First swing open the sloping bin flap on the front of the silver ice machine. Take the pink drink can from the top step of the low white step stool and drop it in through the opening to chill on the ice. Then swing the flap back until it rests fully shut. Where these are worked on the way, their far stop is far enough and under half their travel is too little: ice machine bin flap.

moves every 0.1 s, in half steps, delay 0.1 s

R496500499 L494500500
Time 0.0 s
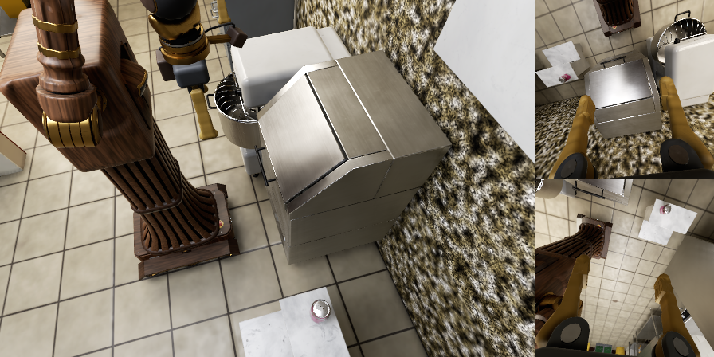C558 R464602352498600500525501403100e398552394 L462609448500600500475500597100e388556478

R496500499 L496500499
R496508499e534520496 L496508499e539536499
R496518499e534530496 L496520499e539546499
R496530499e534542496 L496530499e539558499
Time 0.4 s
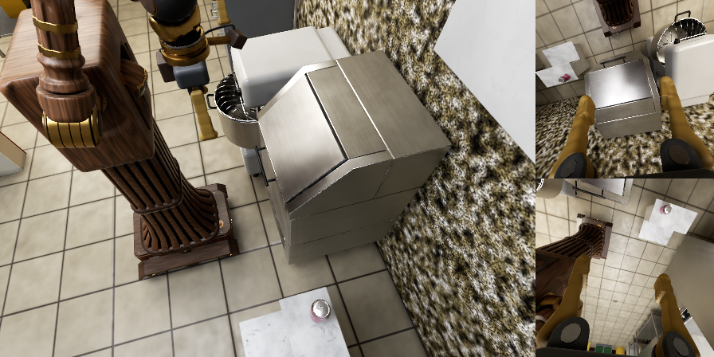C558 R464603352498600500525501403100e398552394 L462609448500600500475500597100e388557478

R496540499e534552496 L496542499e539568499
R498552499e534560496 L496552499e539574499
R498562499e534564496 L494564500e537578499
R498564499e534566496 L494564502e537580499
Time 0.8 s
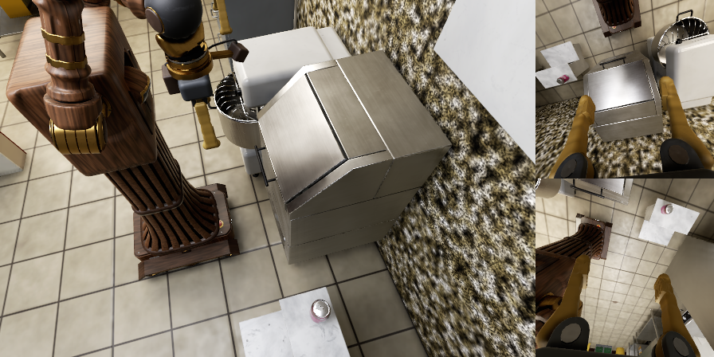C558 R464610352498600500525501403100e398558394 L462617448500600500475500597100e388563478

R496560499e534566496 L496560501e537582499
R496556499e534566496 L496554499e537582499
R496554499e534566496 L496554499e537582499
R496554499e534566496 L496556499e537580499
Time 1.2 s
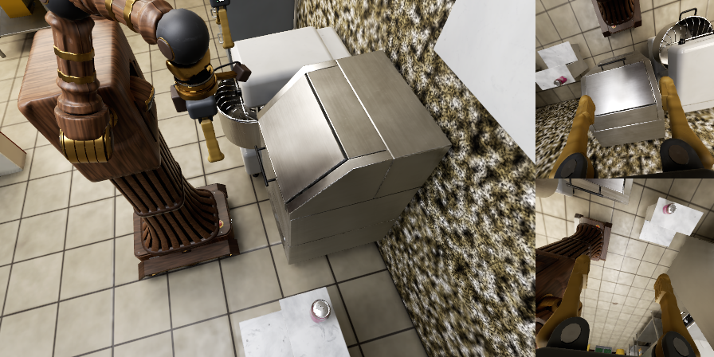C558 R464620352498600500525501403100e398567395 L462627448500600500475500597100e388572478

R498552499e534566496 L496554499e537580499
R498554499e534564496 L496556499e537580499
R498554499e532564495 L496554499e535578500
R496552499e532564495 L496552499e535578500
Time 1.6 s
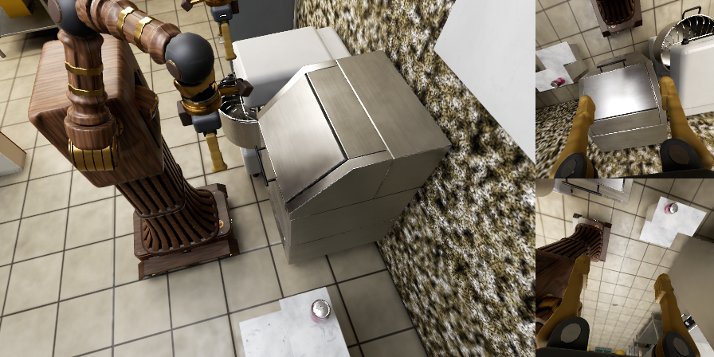C558 R464629352498600500525501403100e399576395 L462636448500600500475500597100e388581478

R496554499e532564496 L494554502e535578500
R496552499e532564496 L494552502e535578500
R496552499e532564496 L496552501e535578500
R496554499e532564496 L496554499e535578500
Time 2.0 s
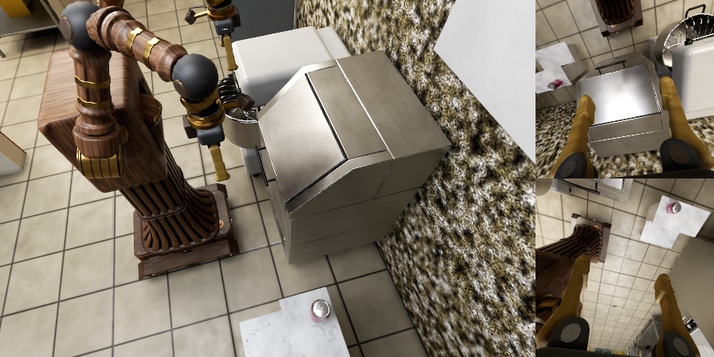C558 R464638352498600500525501403100e399585395 L462644448500600500475500597100e388589478

R496552499e532564495 L496552499e535578500
R498554499e532564495 L496554499e535578500
R498554499e532564495 L496554499e535578498
R498554499e532564496 L496554499e533578498
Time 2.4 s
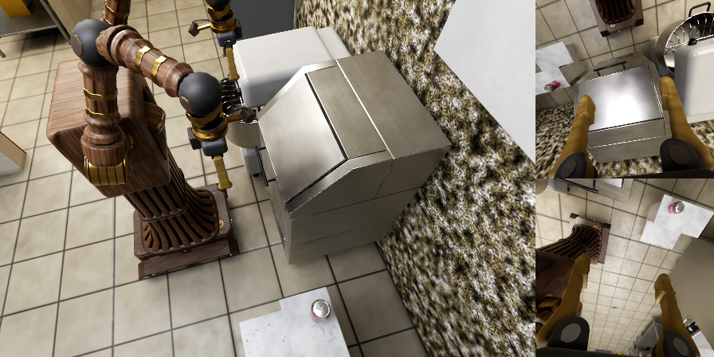C558 R464647352498600500525501403100e399593395 L462653448500600500475500597100e389598478

R496552499e530564497 L496552499e533578498
R496552499e530564497 L496552501e534578500
R496552499e530564497 L496554501e534578500
R498552499e530564495 L496554501e534578500
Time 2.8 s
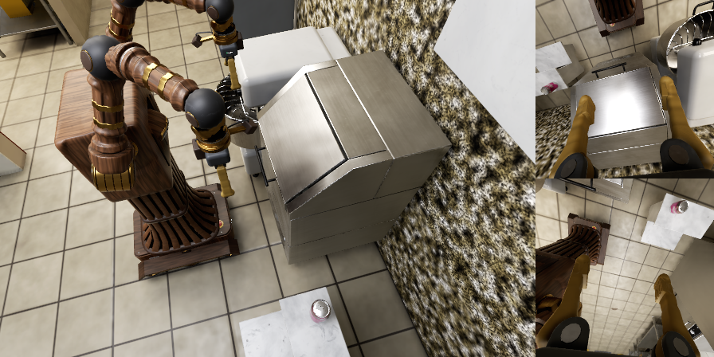C558 R464656352498600500525501403100e399602395 L462662448500600500475500597100e389607478

R498554499e530564495 L496554499e533578498
R498550499e530564495 L496550499e533578498
R496544499e530564495 L496544499e533578498
R496532499e530554495 L496534499e533568498
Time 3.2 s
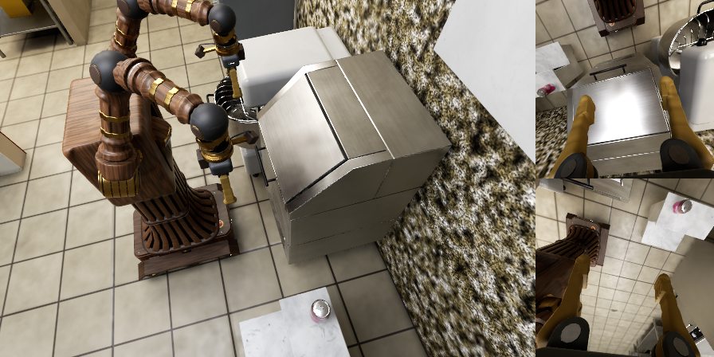C558 R464664352498600500525501403100e399611394 L462670448500600500475500597100e389616478

R496520499e530538495 Le533552498
L496510499
hold
hold
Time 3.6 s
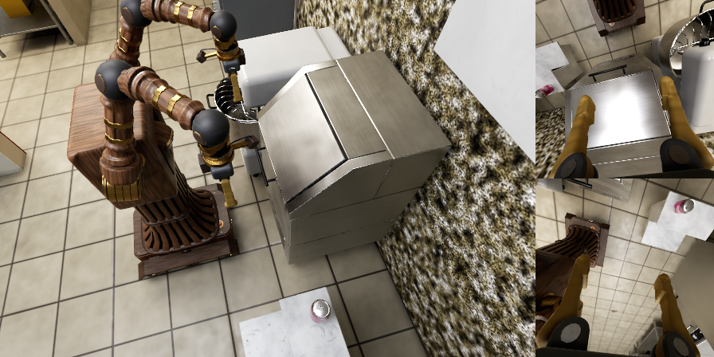C558 R464667352498600500525501403100e399617394 L462674448500600500475500597100e389622477

hold
hold
hold
R511516488500502500500 L496506495495494497460
R525534474498504501500 L498514488490486495460
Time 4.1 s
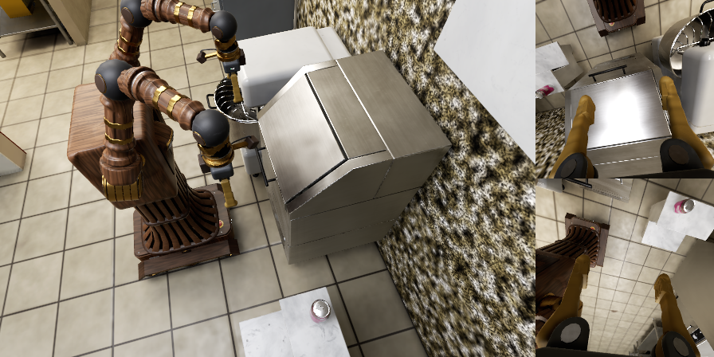C558 R464667352498600500525501403100e399617394 L462674448500600500475500597100e389622477

R546560457500508500500 L502526480483476491460
R558578443499510498500 L505538475478468488460
R564594437501512496500 L505544474473464487477
R567602432501512496500e608544449 L505550474471460486500
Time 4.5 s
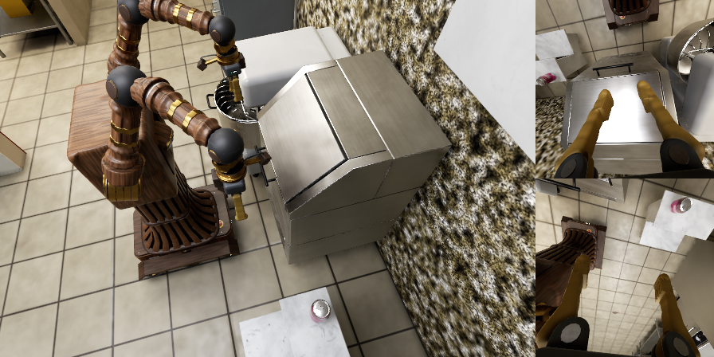C558 R471677346498600500521501402100e406618390 L463678445506599491463510592035e387621479

R567608432500512494500 L505552474470460484500
R567610430500512492500 L503556476470460484500
R563614431498512488500 L504560478470460484500
R561614433498512486500 L502562480471460486500
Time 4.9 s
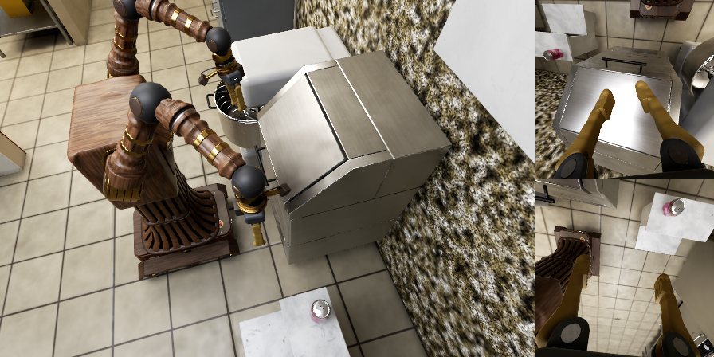C558 R482694335500600501515501401100e419623381 L464687440517596478445528579035e383619482

R558618435497512484500e587566449 L502566485471460486500
R558620436497512482500e583572450 L503568489471460486500
R556620437496512480500e579574449 L502572491470460484500
R554620438496512478500e574576446 L502576493470460484500
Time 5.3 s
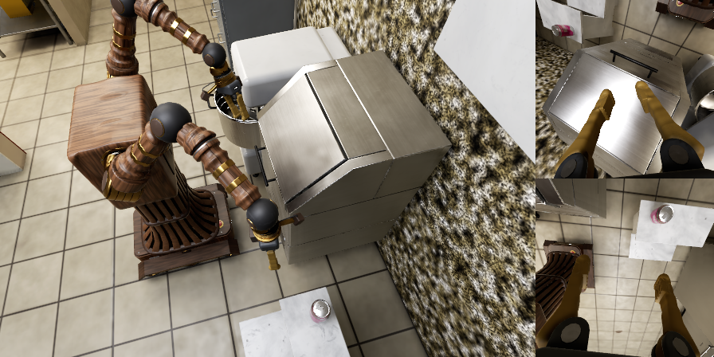C558 R491711326507600500509499400100e430630372 L465697438529591469434542562035e381618484

R553622440495514476500e567578444 L501580496470460484500
R553624440496514474500e562582442 L501582498471460486500
R552624443496516472500 L500586500471460486500
R552622443495516470500 L499588502471458486500
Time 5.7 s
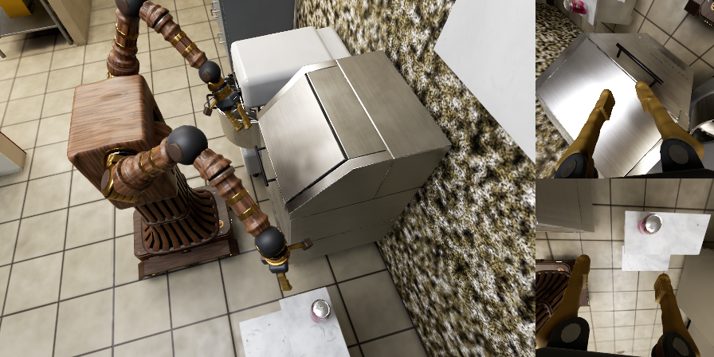C558 R501733315520598497501497400100e439639363 L466711437545581462426558535035e384619485

R552624445496518466500 L498592507473458485500
R555622446497520463500 L498594509472458483500
R555620446499522461500 L497596511472460483500
R553612448499524461500 L496594514473462485500e606604541
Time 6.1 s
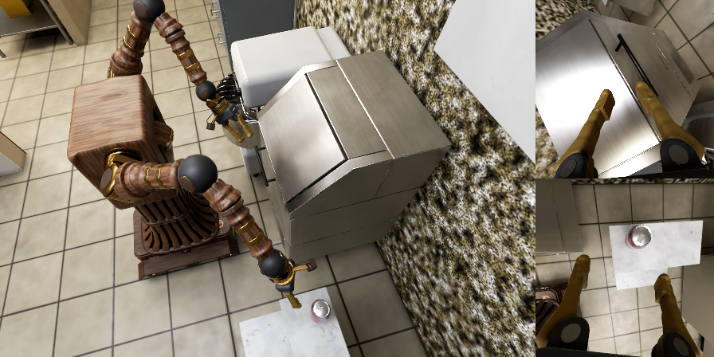C558 R510753307536593493490496401100e444650350 L466726438560571462426567508035e394625489

R545594455500524465500 L496584516475466487500e595604536
R533570463501520470500 L495568512480472489500
R520540475 L496544507
R508518485500508487500 L497522505494490495500
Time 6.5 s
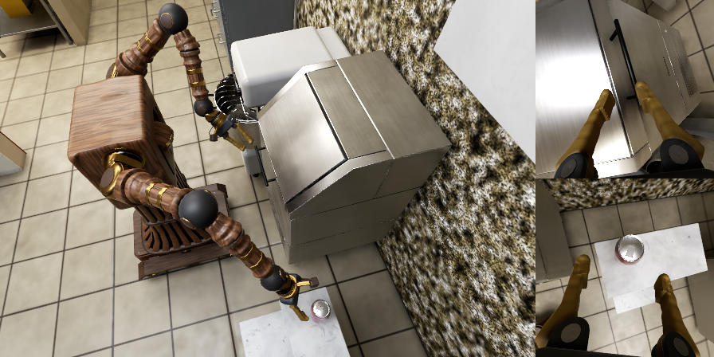C558 R518767301549586488479499402100e444663333 L466739440570562465431571488035e408639494

hold
hold
hold
R494496500500500500500
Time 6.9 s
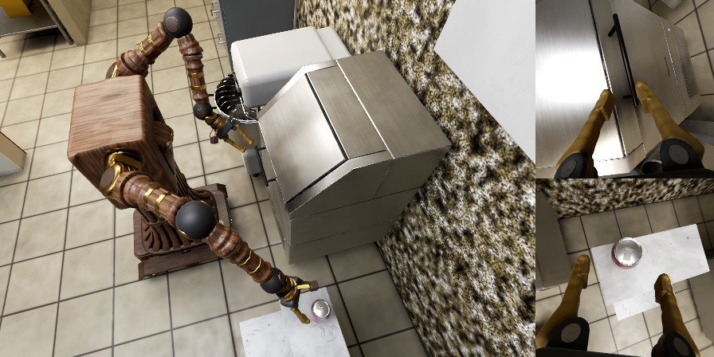C558 R519770299553584487476500403100e442666328 L466742441573560467433572483035e411643494

hold
hold
hold
hold
hold
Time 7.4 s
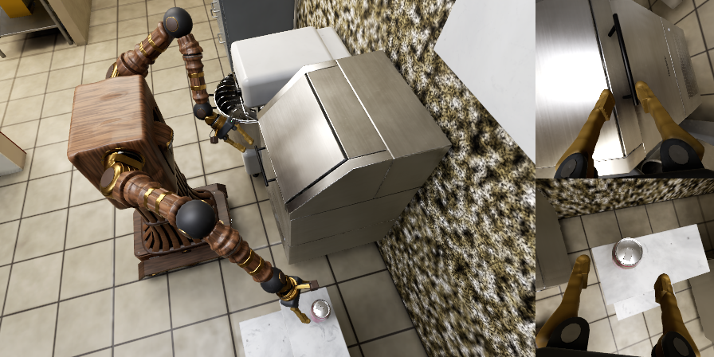C558 R519770299553584487476500403100e442666328 L466742441573560467433572483035e411643494

R491496497 L495498497
hold
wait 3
L508510493
L519526488498500501500
